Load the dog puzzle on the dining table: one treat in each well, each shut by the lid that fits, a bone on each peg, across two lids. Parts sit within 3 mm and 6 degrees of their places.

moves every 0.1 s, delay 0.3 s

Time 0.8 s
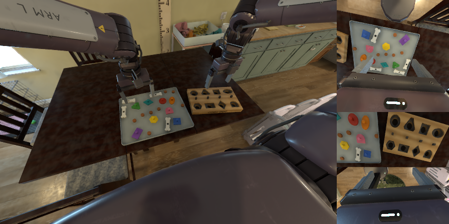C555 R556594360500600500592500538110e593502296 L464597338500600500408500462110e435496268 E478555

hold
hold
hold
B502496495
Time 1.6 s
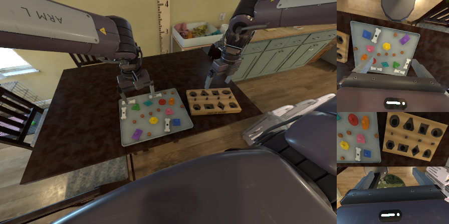C555 R557594360500600500592500538110e593503298 L465597338500600500408501462110e436496268 E478555

B518461457
B520456451
B521452446
B523448442
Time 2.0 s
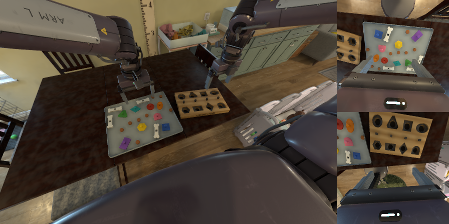C555 R557595360500600500592500538110e594502296 L465598338500600500407500462110e436496269 E478555

B524447440
B524446439
B524446439
B524446440
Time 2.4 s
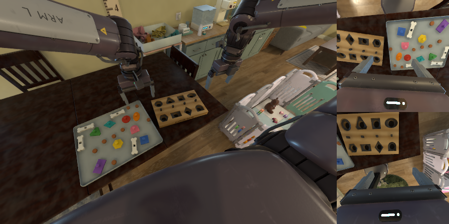C555 R557595360500600500592500538110e594502296 L465598338500600500407500462110e436496268 E478555

B523448442
B521452446
B519457451
B518462457
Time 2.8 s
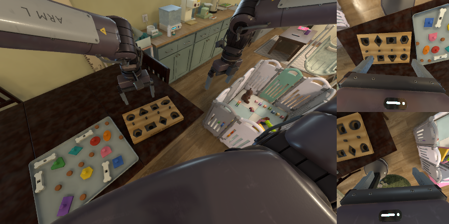C556 R556595359500600500592500538110e593502295 L464598337500600500407500462110e435496267 E478555

B516468464
B512475471
B509482479
B506489487
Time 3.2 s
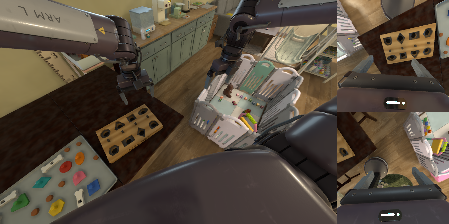C555 R555595359500600500592500538110e592502295 L464597337500600500407500462110e434496267 E478555

hold
hold
B500500500
E509500
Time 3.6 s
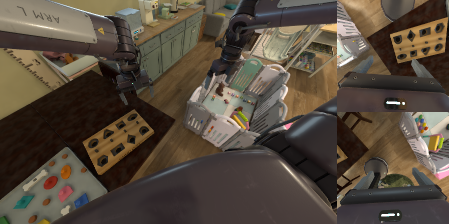C556 R555595359500600500592500538110e592502295 L463598337500600500407500462110e434496267 E478555

E533500
E565500
E599500
E623500
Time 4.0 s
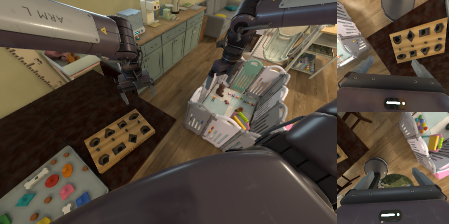C555 R562595357500600500594500534110e596502293 L469598339500600500406500466110e438496271 E481555

E636500
E633500
E617500
E588500
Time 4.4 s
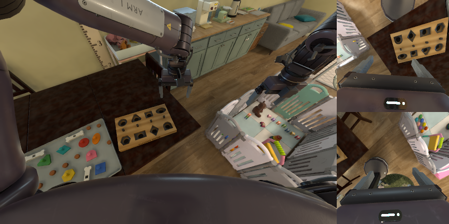C555 R611595314500600500599500487110e611502240 L520598341500600500401500513110e460496295 E508555

E552500
hold
hold
hold
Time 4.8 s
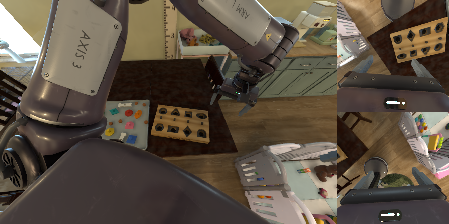C555 R634595259500600500585500447110e603502193 L563598322500600500416500553110e490496305 E533555

hold
hold
hold
L488504506500494500460
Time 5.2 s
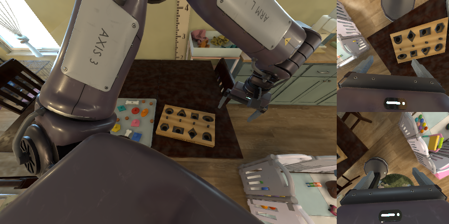C555 R634595255500600500583500444110e602502189 L565598320500600500417500556110e492496305 E535555

L477509513500487500460
L468512520500483500460
L463514524500482500500
L461515524500482500500
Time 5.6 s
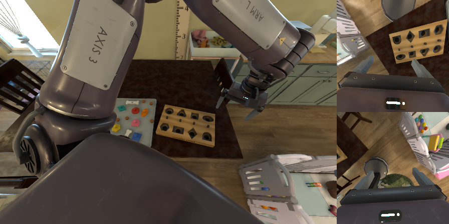C555 R634595255500600500583500444110e602502190 L561600323500600500412500548110e488496308 E535555

L462515523500482500460
L463515523500481500460
L463515522500481500466e476511522
L463516523500482500500e472519528
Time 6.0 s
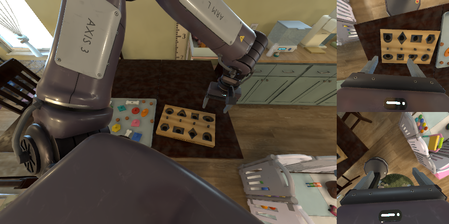C555 R635595255500600500583500444110e602502189 L545606333500600500402500522070e478497317 E535555

L463516524500482500500e468526531
L462516524501481500500e466531530
L462516523501481500500e465533526
L463516523500482500500e465535521
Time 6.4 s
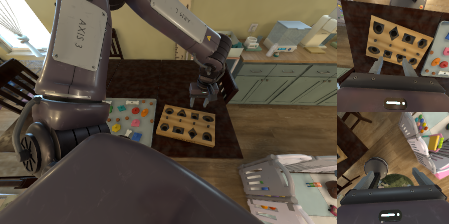C555 R635595255500600500583500444110e602503189 L530613343500600499400500494040e464505328 E535555

L463516523500482500500e466536517
L463517523500482501500e468531512
L463517523500481500500e473523506
L464517523501481500500e474523503
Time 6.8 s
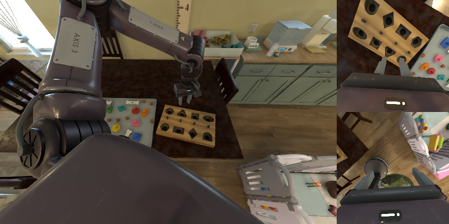C555 R635595255500600500583500444110e603502189 L514621353500600500406500466036e447519337 E535555

L464517523501482500500e476522501
L464518522500482500500
L464518522500481500500
L465519522500482500500e483519499
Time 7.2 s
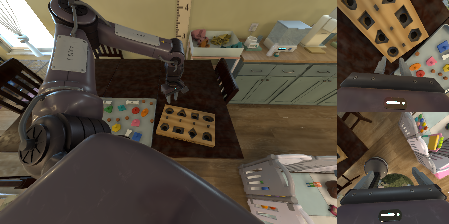C555 R635595255500600500583500444110e603502189 L498629363500600500420500441036e434529339 E535555

L465519522500482500500e483519498
L465520522501481500500e488516498
L466521522501481500500e489518498
L467523521500482500500e492519499
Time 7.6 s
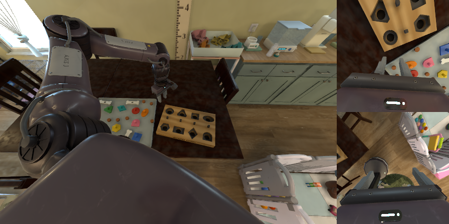C555 R635595255500600500583500444110e603502189 L482637373500600499439500420036e425537337 E535555

L469525519500482500500e499514501
L476523515501481500500
L484520510501482500500
L491515505500484500500
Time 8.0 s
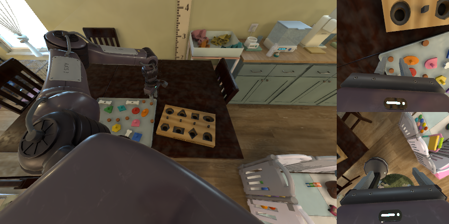C555 R635595255500600500583500444110e603503189 L468648383500600499465500407036e421545336 E535555

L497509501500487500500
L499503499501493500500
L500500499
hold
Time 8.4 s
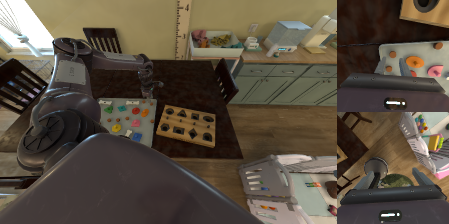C555 R635595255500600500583500444110e603503189 L463656386500600499488499401036e422548337 E535555

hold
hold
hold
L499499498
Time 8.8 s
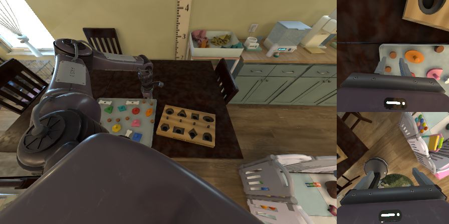C555 R635595255500600500583500444110e603503189 L463656386500600500490500401036e421548337 E535555

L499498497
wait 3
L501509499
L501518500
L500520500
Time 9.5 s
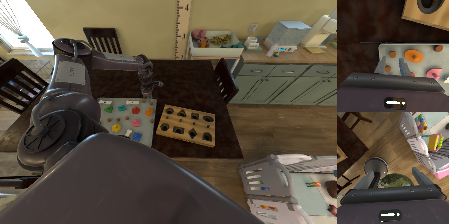C555 R635595255500600500583500444110e603503189 L463656386500600500490500400036e421548336 E535555

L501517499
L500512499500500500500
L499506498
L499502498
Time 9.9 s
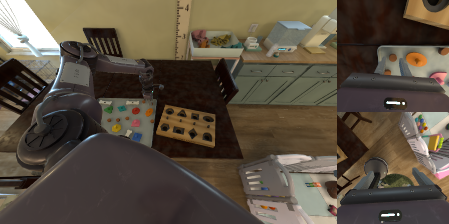C555 R635595255500600500583500444110e603503189 L464663386500600500490500401036e424552338 E535555

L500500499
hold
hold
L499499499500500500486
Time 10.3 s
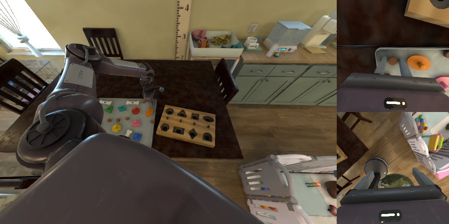C555 R635595255500600500583500444110e603503189 L464666386500600500490500401036e425553338 E535555

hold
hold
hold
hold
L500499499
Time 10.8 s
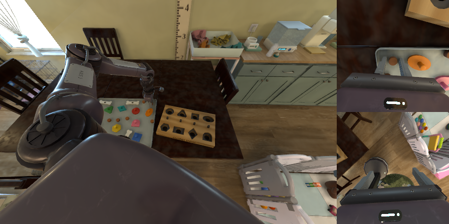C555 R635595255500600500583500444110e603503189 L464666386500600500490500401024e425553338 E535555

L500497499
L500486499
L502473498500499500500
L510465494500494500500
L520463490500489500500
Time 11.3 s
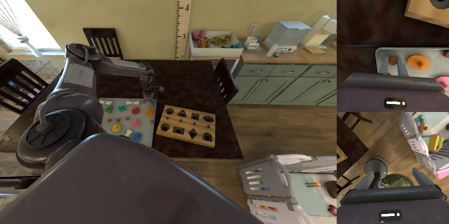C555 R635595255500600500583500444110e603503189 L464664386500600500490500401024e424552338 E535555

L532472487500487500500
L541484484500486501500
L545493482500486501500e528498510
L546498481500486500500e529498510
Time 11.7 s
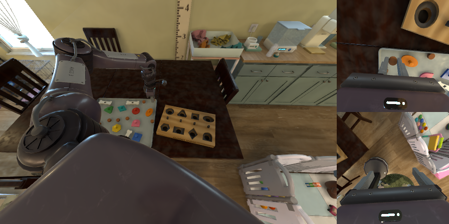C555 R635595255500600500583500444110e603503189 L473650383501600500504500400024e423547337 E535555

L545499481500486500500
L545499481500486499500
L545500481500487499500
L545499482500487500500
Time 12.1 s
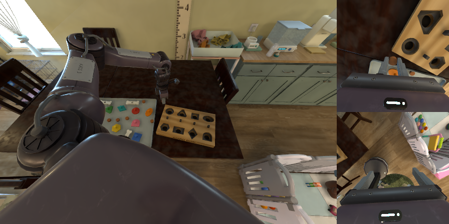C555 R635595255500600500583500444110e603503189 L492648375499600500525500403024e434547341 E535555

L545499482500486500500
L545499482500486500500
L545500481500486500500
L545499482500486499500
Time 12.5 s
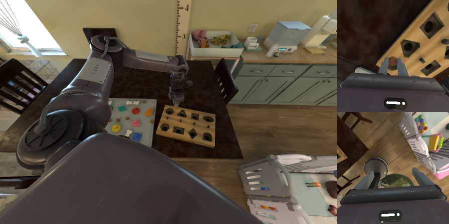C555 R635595255500600500583500444110e603503189 L513648368500600500545500410024e449549344 E535555

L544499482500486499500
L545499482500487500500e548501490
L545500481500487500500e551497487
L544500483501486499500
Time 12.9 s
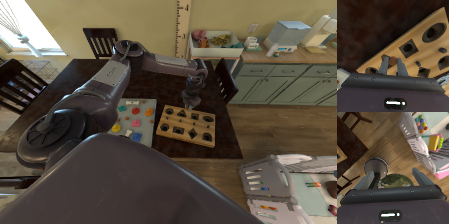C555 R635595255500600500583500444110e603503189 L533648360500600500563500422024e466553343 E535555

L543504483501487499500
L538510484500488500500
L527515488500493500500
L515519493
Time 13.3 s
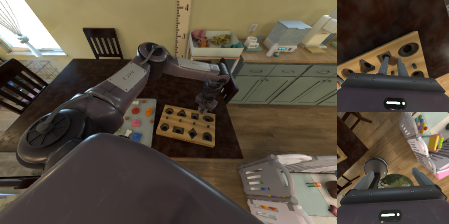C555 R635595255500600500583500444110e602502189 L553649353500600500577500436024e486553336 E535555

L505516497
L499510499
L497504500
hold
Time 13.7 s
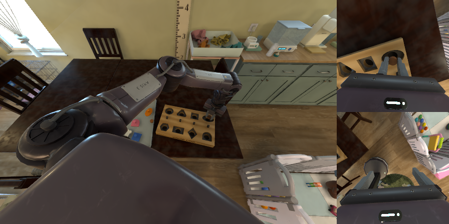C555 R634595255500600500583500444110e602502189 L562656350499600500581500442024e496559329 E535555

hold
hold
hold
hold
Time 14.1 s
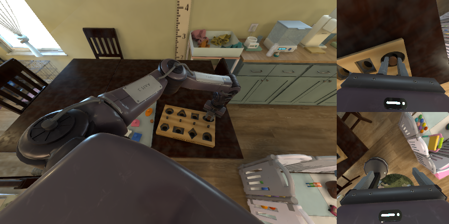C555 R634595255500600500583500444110e602502189 L562657350500600500581500441024e496559329 E535555

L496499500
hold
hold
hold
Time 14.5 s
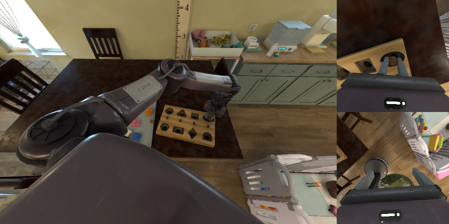C555 R634595255500600500583500444110e602502189 L562657350500600500581500441024e496559329 E535555

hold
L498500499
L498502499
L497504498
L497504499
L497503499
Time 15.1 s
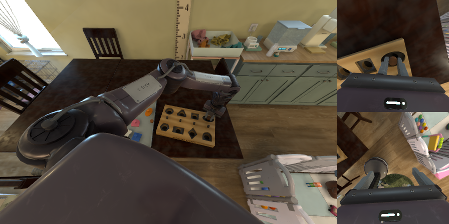C555 R634595255500600500583500444110e602502189 L562657350500600500581500441024e496560329 E535555

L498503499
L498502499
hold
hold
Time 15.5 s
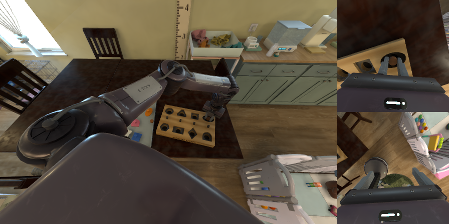C555 R634595255500600500583500444110e602502189 L562659350500600500581500441024e496561329 E535555

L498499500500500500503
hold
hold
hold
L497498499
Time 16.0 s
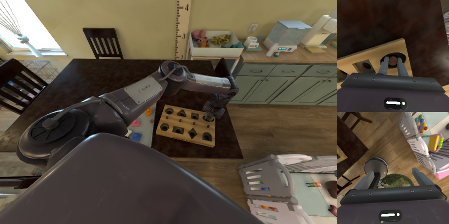C555 R634595255500600500583500444110e602502189 L562660350500600500581500441027e497561328 E535555

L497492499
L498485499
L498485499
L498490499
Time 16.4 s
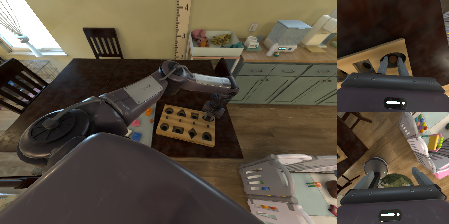C555 R634595255500600500583500444110e602502189 L562659350500600500581500441027e496560329 E535555

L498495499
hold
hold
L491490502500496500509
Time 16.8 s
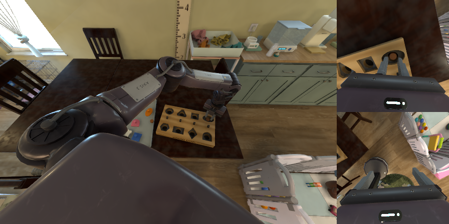C555 R634595255500600500583500444110e602502189 L562654350500600500581500441027e495558330 E535555

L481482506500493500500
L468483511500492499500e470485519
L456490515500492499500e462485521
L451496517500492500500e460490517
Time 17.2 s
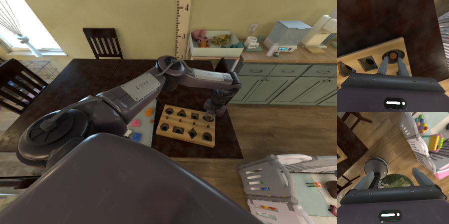C555 R634595255500600500583500444110e602502189 L559652351499600500583500444027e490556333 E535555

L450499517499492500500
L451500517499492500500
L452499517500492500500
L452499516500493501500
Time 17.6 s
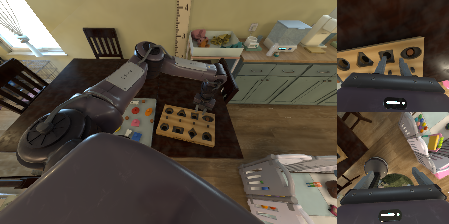C555 R634595255500600500583500444110e602503189 L542648357500600500589500455036e472551341 E535555

L451499517500493501500
L450500517500492500500
L450500518500492500500
L451500518500492500500
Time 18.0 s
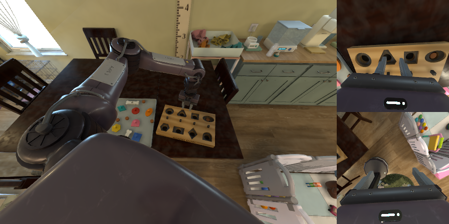C555 R635595255500600500583500444110e602503189 L520648364500600500594500466036e453550344 E535555

L451499518500492500500e468497495
L452499517500492500500e471496493
L452499517500492500500
L451500517500492500500
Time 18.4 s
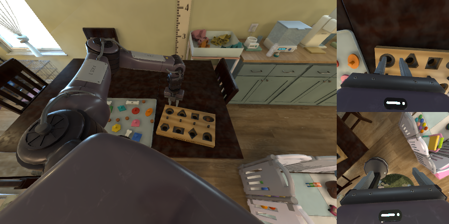C555 R635595255500600500583500444110e603503189 L499648372500600500598500478036e436549342 E535555

L451500517500492500500
L451500517500492500500
L452502517500492501500
L454505516500493501500
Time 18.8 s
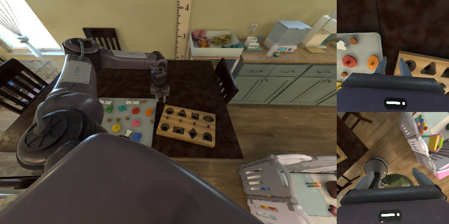C555 R635595255500600500583500444110e603503189 L478648380500600500599500490036e423549337 E535555

L457507515500493500500
L466510511501492500500
L476512507501492500500
L487510504500492500500
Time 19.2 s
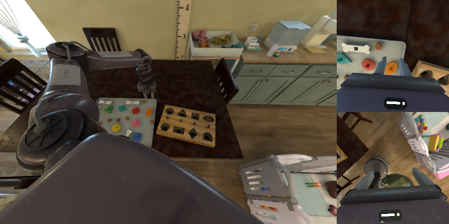C555 R635595255500600500583500444110e603503189 L457650387500600499600500501036e416550333 E535555

L495508501500493500500
L500504499500496500500
hold
hold
